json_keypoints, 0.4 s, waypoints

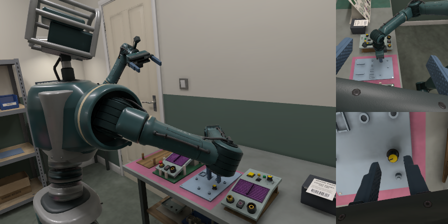R 470 -253 49, -1 -1 -100, 7 -100 1, 35. L 423 65 541, -7 -90 -43, -97 17 -19, 110. Base. Camera -222 -725 547, 67 71 -22, 71 -70 -7
{"right": {"points": [471.2, -251.8, 169.4, 468.3, -225.3, 49.3, 472.3, -279.8, 49.6]}, "left": {"points": [432.3, 173.4, 592.2, 360.6, 76.4, 528.4, 486.2, 54.2, 553.3]}, "base": [0.0, 0.0, 0.000]}

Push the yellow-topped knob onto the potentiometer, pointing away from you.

{"right": {"points": [465.4, -253.1, 149.4, 466.8, -230.8, 29.2, 471.0, -277.2, 29.7]}, "left": {"points": [432.5, 173.3, 591.4, 360.7, 76.3, 527.7, 486.4, 54.1, 552.5]}, "base": [-0.4, -0.1, 0.000]}
